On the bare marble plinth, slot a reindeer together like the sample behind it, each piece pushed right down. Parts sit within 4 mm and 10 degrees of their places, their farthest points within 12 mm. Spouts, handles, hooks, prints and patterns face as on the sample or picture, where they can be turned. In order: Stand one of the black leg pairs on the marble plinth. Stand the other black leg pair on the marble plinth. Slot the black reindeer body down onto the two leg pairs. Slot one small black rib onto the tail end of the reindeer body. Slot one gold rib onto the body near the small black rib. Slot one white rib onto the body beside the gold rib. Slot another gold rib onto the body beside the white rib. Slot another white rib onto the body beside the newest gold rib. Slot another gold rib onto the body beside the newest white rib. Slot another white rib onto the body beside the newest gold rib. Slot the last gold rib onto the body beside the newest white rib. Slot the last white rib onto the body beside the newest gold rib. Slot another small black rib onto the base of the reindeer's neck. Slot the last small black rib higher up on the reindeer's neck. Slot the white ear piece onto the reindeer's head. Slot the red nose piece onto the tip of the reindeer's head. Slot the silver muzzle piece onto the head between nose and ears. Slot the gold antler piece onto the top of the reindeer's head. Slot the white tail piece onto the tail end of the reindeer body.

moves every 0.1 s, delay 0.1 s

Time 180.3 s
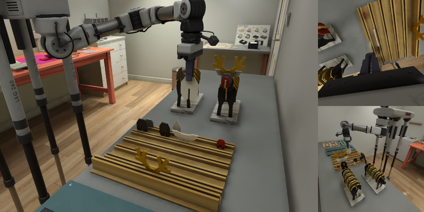C525 R527557434500600500450500414004e475510506

R504467543500497500500
R504467543
R504468543500498500500
R504470545500497500500
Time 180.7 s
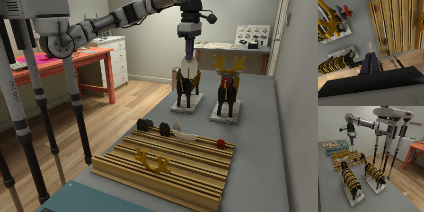C525 R529543453500600500453500412004e467504515

R503476548500497501500
R504483551500497500500
R505494552500497500500
R504503553501497500500
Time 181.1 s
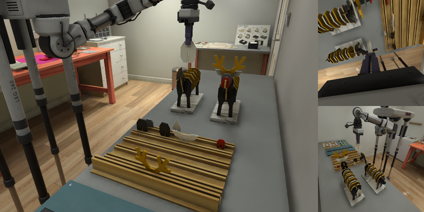C525 R530535475500600499457499410004e458502523

R504514551501497500500
R504523548500498500500e485509517
R504531544500498500500e484506515
R503534538500497500500
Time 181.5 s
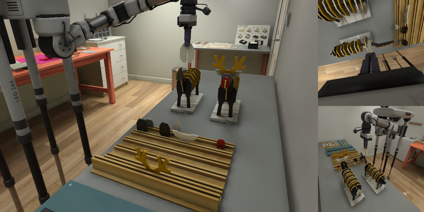C525 R532544496499600499460499408004e451505531

R502534528
R502533518
R501528509
R501520503
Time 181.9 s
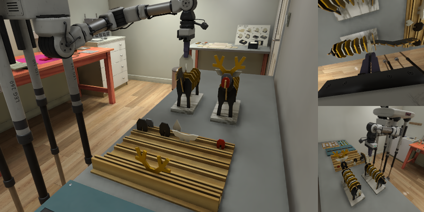C525 R532558505499600499462499407004e448512535

R500512501
R500508500500499500500
R500506500
R500505500
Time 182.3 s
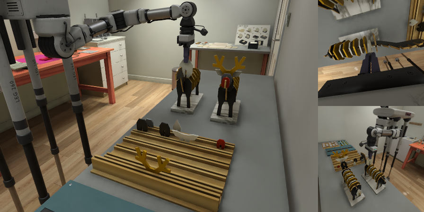C525 R532563505499600499463499407004e448514536

hold
hold
hold
R500502500501500500500
R500504500
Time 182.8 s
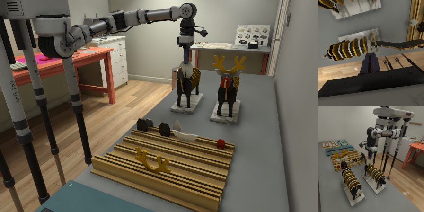C525 R532563505499600499463499407004e448514536

R500507500
R500509500
R500513500500500499500
R500519500
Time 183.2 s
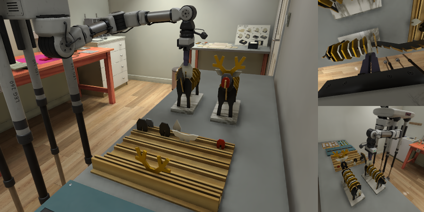C525 R532566505500600500463500407004e448515536

R501525500
R501527500500500501500
R500524500
R500525500
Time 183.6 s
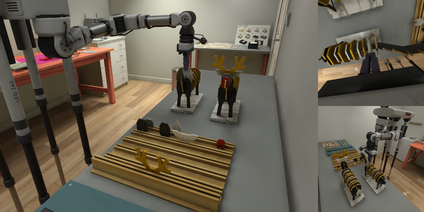C525 R532573505500600500463500407004e448519537

R501527500
R501527500
R500519500
R500511500
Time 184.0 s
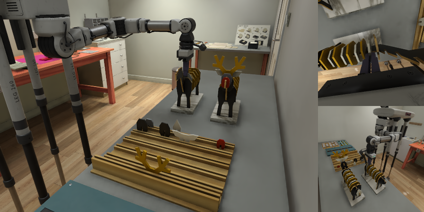C525 R532580505500600501463501407004e448522537

hold
hold
R501513501
R500517501
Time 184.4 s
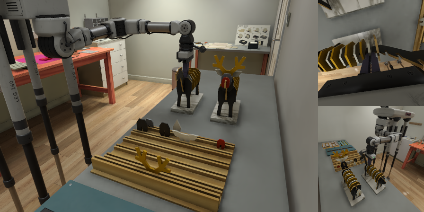C525 R532581505500600501463501407004e448522537

R500516500
R501513500
hold
hold
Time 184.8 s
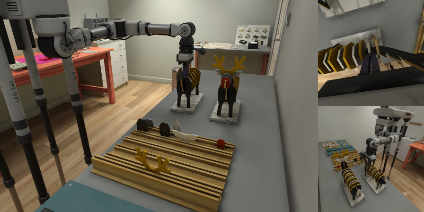C525 R532583505500600501463501407004e448523537

R500507501
R500504501
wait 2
R500504500500500500510
R501504500500500500509
hold
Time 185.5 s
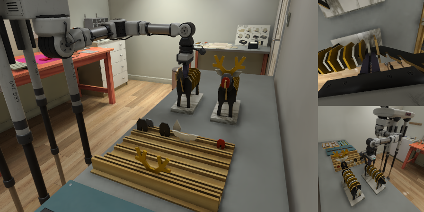C525 R532583505500600501463501407004e448523537

hold
hold
hold
R500494501
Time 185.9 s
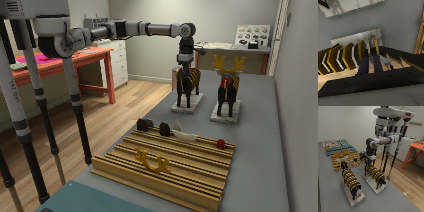C525 R532584505500600501463501407013e448524537

R500481500
R491472498500500500500
R476473495
R463483491500501500505
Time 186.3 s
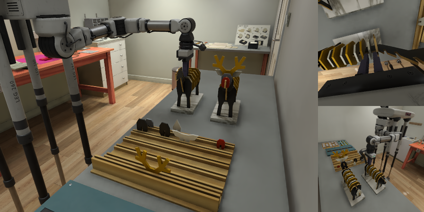C525 R529575505500600501463501407013e445518539

R454498489
R452509484
R454514477500501501500
R458515469
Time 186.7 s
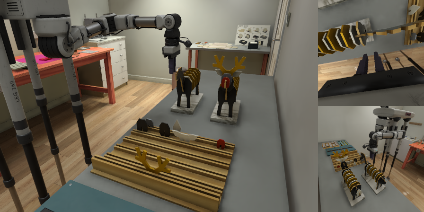C525 R510575498500600501462501408018e432517545

R463516463500501501500e494507504
R468516459e504508500
R473515456500501500500
R475515454
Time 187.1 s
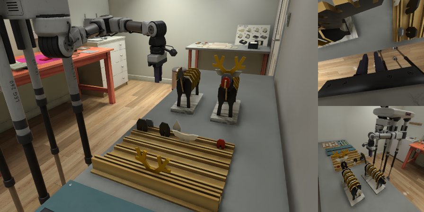C525 R495582482500600502460501408018e433520545

R477515454499501501500
R478514453499501501500
R478514453500501500500
R479516455500501500500
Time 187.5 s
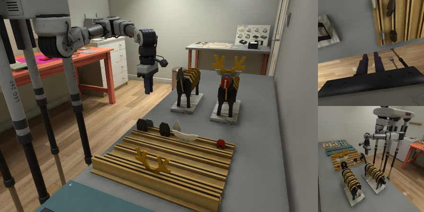C525 R485588461500600501459501409018e445521539

R481518459e533513479
R484521468500501500500
R489523478
R495520488
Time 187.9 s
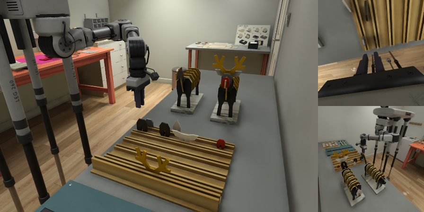C525 R477596445500600502458502409018e458526530

R498514495499500500500
R500508499
hold
hold
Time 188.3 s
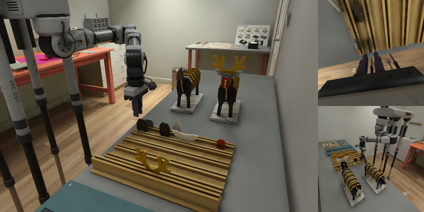C525 R476602443500600501458501409018e459529530

hold
R500505501500500501500
R500511501
R500516501500500501500
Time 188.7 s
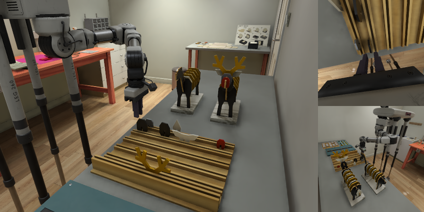C525 R476604444499600501458501409018e459530530

R500519501
R500516500
R500510500
hold
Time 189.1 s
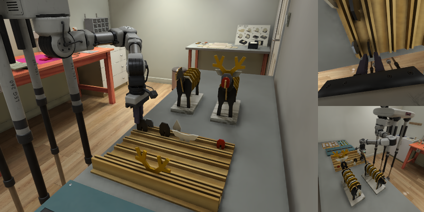C525 R476611444498600501458500409018e459533529

hold
R500500500500500500482
hold
hold
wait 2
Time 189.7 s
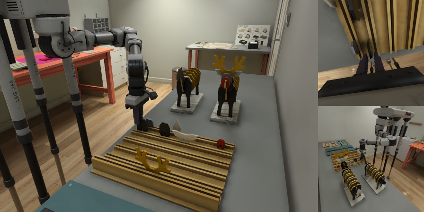C525 R476611444498600501458500409007e459533529

hold
hold
hold
R500489500
R501478501
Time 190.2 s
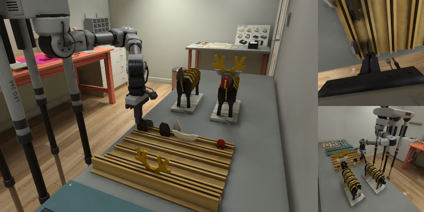C525 R476609444498600501458500409005e459532529

R502469508
R503464518
R504465529500499500500e470481522
R506469538e462485525
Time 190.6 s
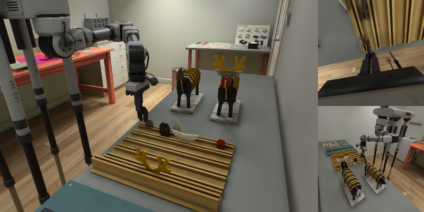C525 R478595451499600501458501409005e451524535

R507473543500499500500e457487525
R508474545
R508475546500499500500
R508475546
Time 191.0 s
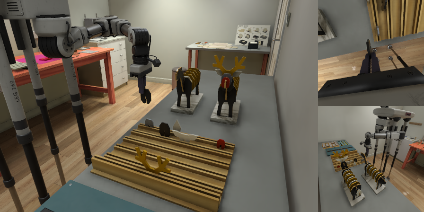C525 R481583470499600500459500409005e432518545

R508475545500499500500
R510475544
R515474541500499500500
R522473537
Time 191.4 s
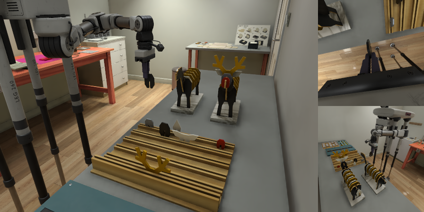C525 R485571490499600500460499408005e418515549

R530472529
R537473521500499500500
R543477509
R547480500500499499500
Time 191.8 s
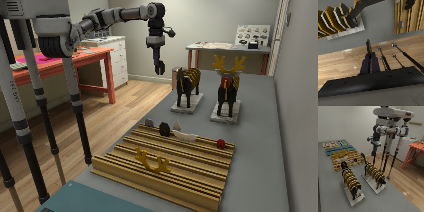C525 R501560499499600499461499408005e425510546

R547483495501499499500
R545488493
R538497493500499499500
R529506494
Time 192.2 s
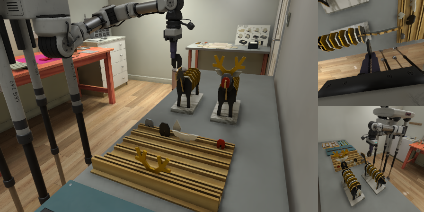C525 R520555497499600499463499407005e441508538

R516512497
R506512499
R501509500
R500506500
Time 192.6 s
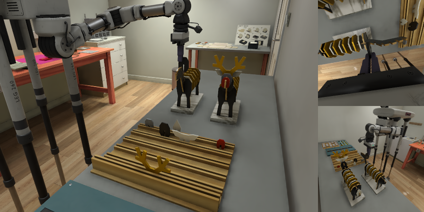C525 R524559496500600499463499407005e445510537

R500505500
R500504500
R500504500
R500503500
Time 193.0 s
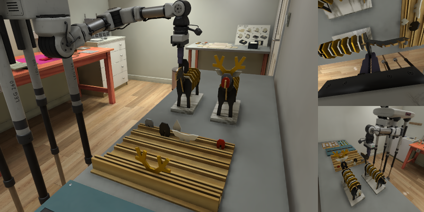C525 R524561496500600499463499407005e445511537

hold
hold
hold
R500502500
R500504500
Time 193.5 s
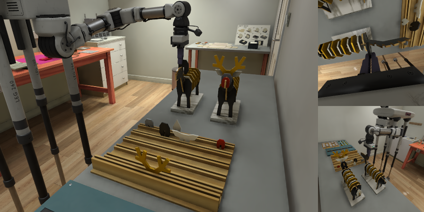C525 R524562496500600499463499407005e445511537

R500508500
R500511500
R500512500
R500513500
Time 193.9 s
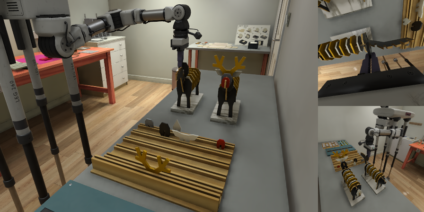C525 R524565496500600499463499407005e445513538

R500518501500500501500
R501519501
R501518501e502511501
R501517501e502511501
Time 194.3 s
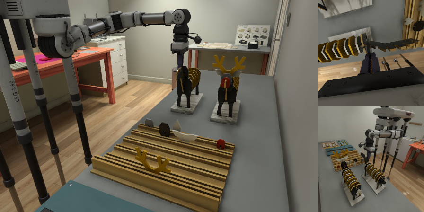C525 R524570497500600499463499407005e445516538

R500515500
R500512500
hold
hold
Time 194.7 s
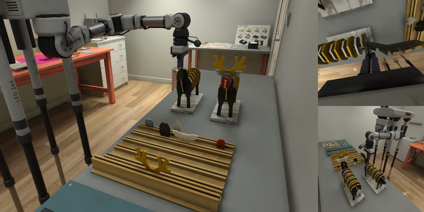C525 R524573497499600499463499407005e445518539

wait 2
R501506501
R501507501
R501509501
R501512501
R501515501
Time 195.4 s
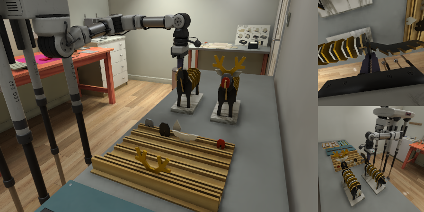C525 R524574497500600499463499407005e445518539

hold
hold
hold
R501510501
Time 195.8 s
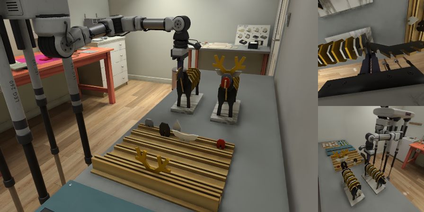C525 R524576497499600499463499407005e445519539

R501514501
R501515500
R501513500
R501511500
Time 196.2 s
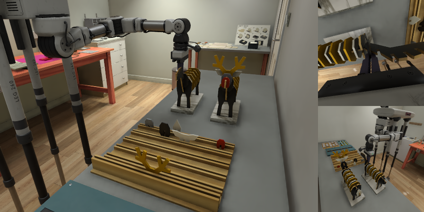C525 R524579497499600499463499407005e445521539

R500509501
hold
hold
R501506500
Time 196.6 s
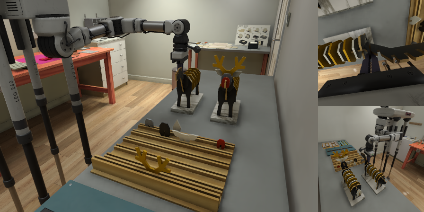C525 R524579497500600499463499407005e445521539

R501504500
hold
R500504500
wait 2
R501504500501500501510
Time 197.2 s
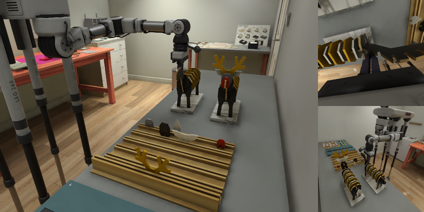C525 R524579497500600499463499407005e445521539

R501504500501500501508
R500504500
R500504500500500500500
hold
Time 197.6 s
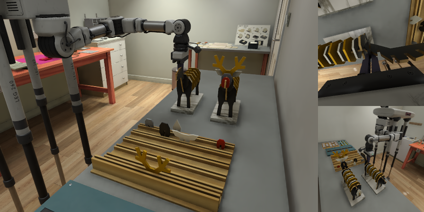C525 R524580497499600500463500407014e445521539

hold
R500498500
R500494500
R500487500
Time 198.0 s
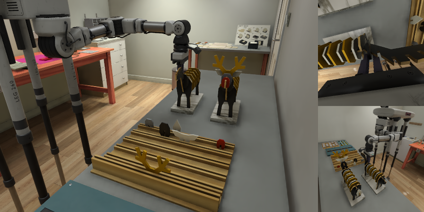C525 R524580497499600500463500407013e445520539

R500474500
R497466498
R485477487500501500500
R472496476500503500506
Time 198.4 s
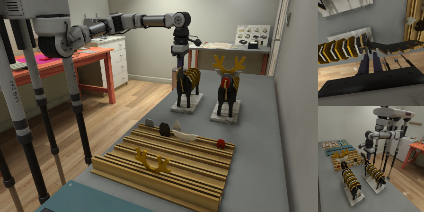C525 R523569496499600500463500407013e444514539

R466509470500504500500
R465516469500505500500
R467520466500505500500
R470520464500505500500
